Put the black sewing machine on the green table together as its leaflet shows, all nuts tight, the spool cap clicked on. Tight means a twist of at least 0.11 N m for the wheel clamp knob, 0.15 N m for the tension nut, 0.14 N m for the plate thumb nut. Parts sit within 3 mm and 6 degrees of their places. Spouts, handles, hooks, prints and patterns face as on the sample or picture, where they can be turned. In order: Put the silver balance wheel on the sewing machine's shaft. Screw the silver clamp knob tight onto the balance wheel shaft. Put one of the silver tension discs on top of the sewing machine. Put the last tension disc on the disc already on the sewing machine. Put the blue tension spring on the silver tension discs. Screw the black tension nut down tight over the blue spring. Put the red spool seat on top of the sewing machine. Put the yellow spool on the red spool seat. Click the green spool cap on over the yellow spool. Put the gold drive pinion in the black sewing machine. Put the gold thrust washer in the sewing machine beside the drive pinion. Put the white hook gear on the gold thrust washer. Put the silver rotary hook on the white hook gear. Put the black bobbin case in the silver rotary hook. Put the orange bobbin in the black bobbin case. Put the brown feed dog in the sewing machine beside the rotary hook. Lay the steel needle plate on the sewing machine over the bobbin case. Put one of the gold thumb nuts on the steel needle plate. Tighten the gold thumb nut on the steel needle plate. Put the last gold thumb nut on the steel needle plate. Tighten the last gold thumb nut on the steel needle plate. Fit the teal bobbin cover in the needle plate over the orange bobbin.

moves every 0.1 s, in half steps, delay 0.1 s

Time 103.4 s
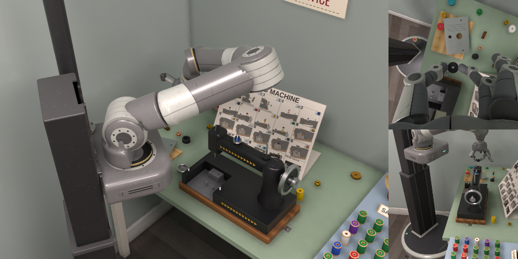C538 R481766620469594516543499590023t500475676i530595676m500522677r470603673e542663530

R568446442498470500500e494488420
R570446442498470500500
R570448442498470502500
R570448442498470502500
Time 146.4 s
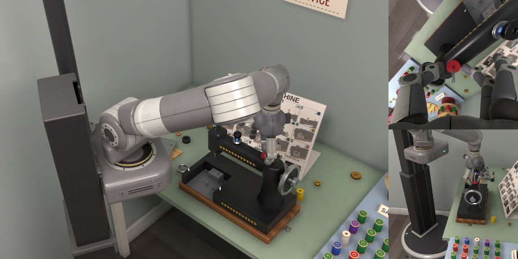C538 R556759557500600500493500600041t500467675i530597676m500531678r470594676e521648474

R498468500500502500500
R498450500i500513493m500501500r500514493
R500440498t500499500i500520488r500517491e476474496
R506442499500504502500i500520487r500517490e480480497
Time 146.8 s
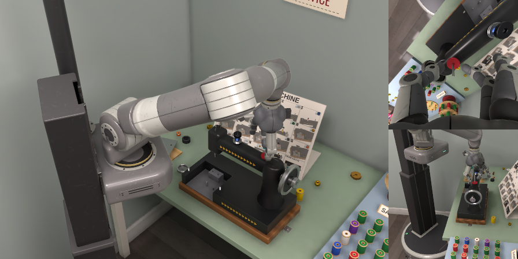C538 R556752557500600500494500600039t500467675i530600674m500530678r470598675e518644474

R512454500500510502500i500514489r500516489e487482504
R526476502498520500500i500507494r500513490e500490512
R538496502498530500500i500505496r500509493e513502518
R546512505498536500500e525510522
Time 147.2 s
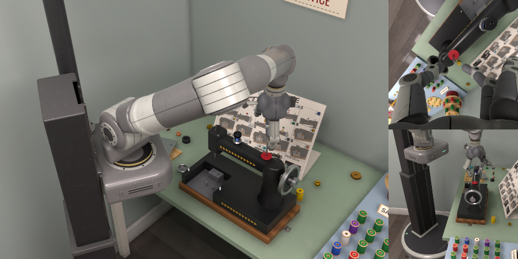C538 R559742557500600500503500600041t500467675i530619662m500531678r470620661e515640475

R545520511498536500500i500505496r500502498e530514527
R544526517498536500500i500503497r500501499e534520530
R541528521498536500500
R541530523500536500500i500502498
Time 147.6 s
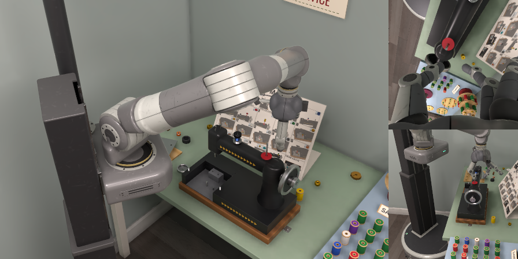C538 R569746559499600498530502595041t500467675i530623658m500531678r470624658e522644480

R539530524500536498500i500504497
R537532524498536498500
R537534524498534500500i500502498e532530529
R533538521500534500500e531536523
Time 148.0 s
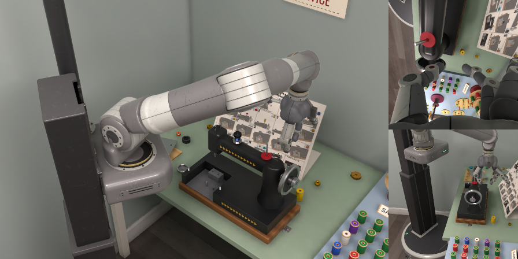C538 R578753564499600497556503583041t500467675i530624657m500531678r470625657e529649488

R530540517500536498500e527532520
R526542516500536498500e525532520
R522546516500536500500
R520548513500536500500
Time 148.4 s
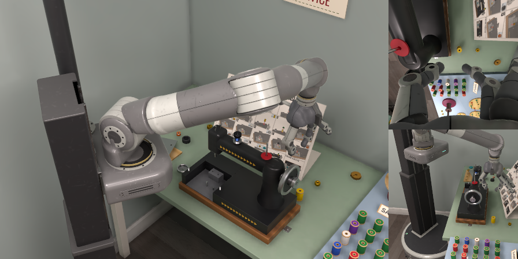C538 R585762568498600497577504564041t500467675i530625656m500531678r470625657e536657494

R519548511500536498500
R515550506500534498500
R513552506500534498500e515538504
R510556502500536498500
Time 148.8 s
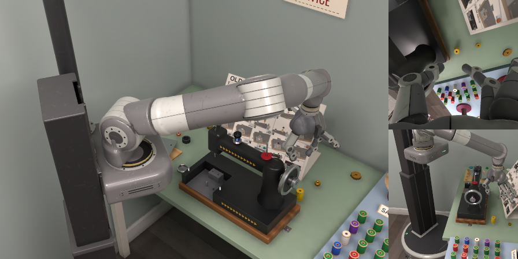C538 R589774571497600498592504540041t500467675i530625656m500531678r470625657e540664498

R509558497502536498500
R505558497503536496500
R503558496501536496500
R503556496500534498500e509538495
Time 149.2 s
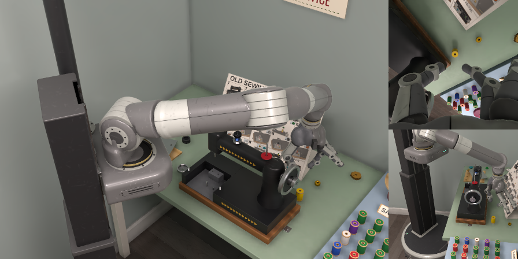C538 R591787571497600499599503513041t500467675i530625657m500531678r470625657e543672498

R503556494500532498500
R505550493500530498500
R503542494500526498500
R501536496500522498500
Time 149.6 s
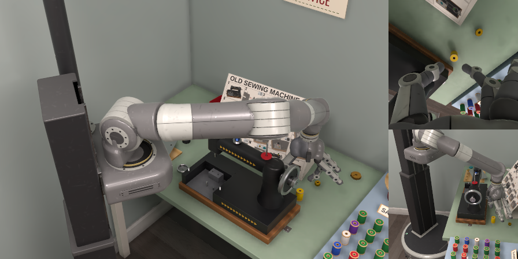C538 R592799570498600499599502487041t500467675i530625657m500531678r470625657e545680499

R500528498500518498500
R500520498500512498500
R502514498500508498500
R500508498
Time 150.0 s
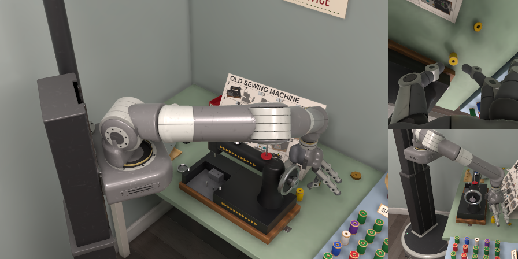C538 R592806569499600500596501473041t500467675i530625657m500531678r470625657e546684499

hold
hold
hold
hold
R502516502
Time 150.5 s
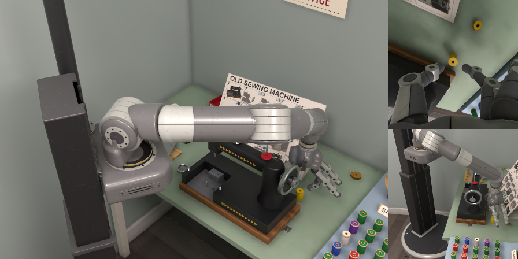C538 R592807569500600500596500472041t500467675i530625657m500531678r470625657e546684499

R501532504e504526503
R500538502e504532501
R500534500
R500526500
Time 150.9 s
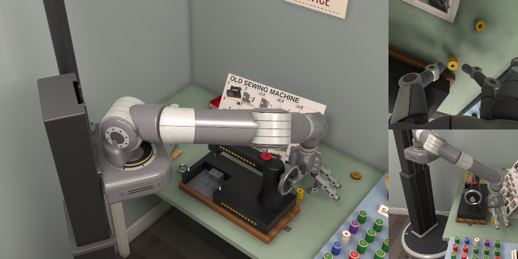C538 R592812569500600500596500472041t500467675i530625657m500531678r470625657e547689500

R500518500
R498510500500502500500
hold
hold
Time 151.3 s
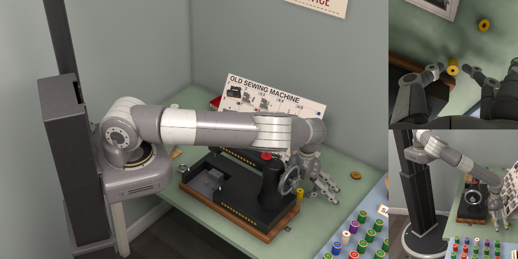C538 R592817569500600500596500471041t500467675i530625657m500531678r470625657e548692501

Rt500503500m500496500
Rt500504500
Rm500496500
Rt500504500m500496500
Rt500504500m500496500
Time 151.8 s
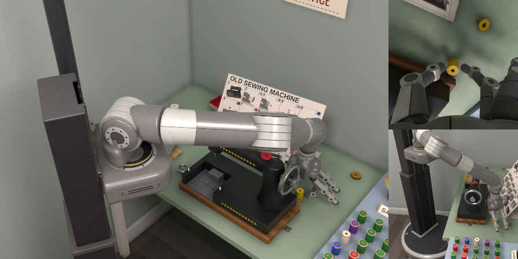C538 R592817569500600500596500471035t500470675i530625657m500527678r470625657e548692501

Rm500496500
Rt500504500m500496500
Rm500496500
Rt500499500m500499500
Rt500501499i500498502m500495498r500498502
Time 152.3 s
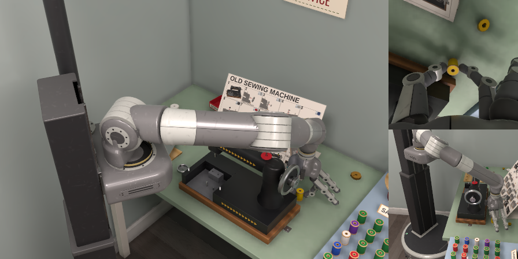C538 R592817569500600500596500471025t500474675i530625657m500523678r470625657e548692501

Rt500505499i500493506m500491497r500494505
Rt500507498i500493506m500490496r500493506
Ri500492506m500491497r500492506
Rt500507498i500492506m500490497r500492506
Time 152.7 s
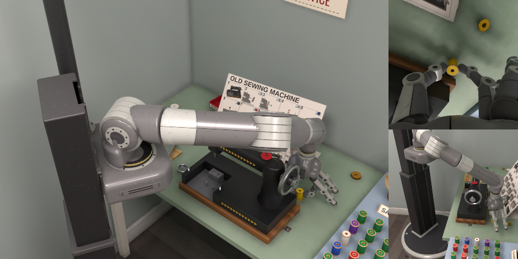C538 R592817569500600500596500471024t500474675i530619662m500521677r470619662e548692501

Ri500492506r500492506
Ri500492505r500492505
Ri500492505r500492505
R500496500i500492505r500492505
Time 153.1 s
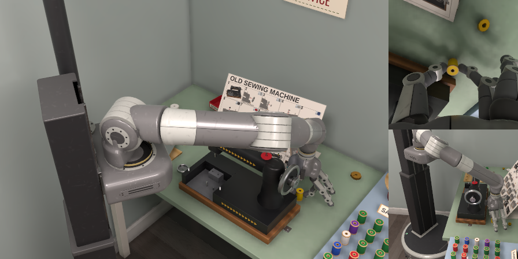C538 R592817569500600500596500471023t500474675i530609669m500521677r470608669e548692501

R500482500i500492505r500492505
R500462500i500493504r500493504
R494444499
R488430500500502500500e489452482
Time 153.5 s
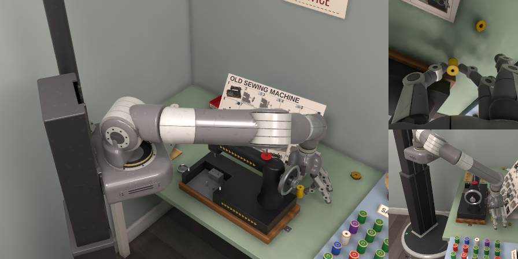C538 R592811569500600500596500471023t500474675i530600674m500521677r470600675e547689500

R480418501500506500500e485444479
R472410498500506500500i500498501r500499500e481436479
R468406499500506500500e477434478
R466406497500506502500r500498500e473434480
